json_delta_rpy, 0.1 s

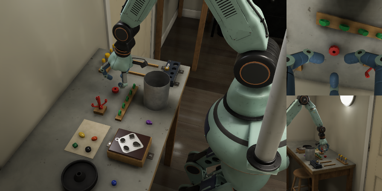R 450 -35 68, 19 -2 -98, 29 96 4, 42, tips 0 -29 133, 25 14 133, -25 14 133. Base. Camera 91 719 783, 22 -68 -69, -95 -32 1

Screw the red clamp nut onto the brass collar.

{"arm": {"position": {"x": 3.4, "y": 0.2, "z": -7.4}, "rotation": {"roll": 0.2, "pitch": 3.0, "yaw": 0.0}}}
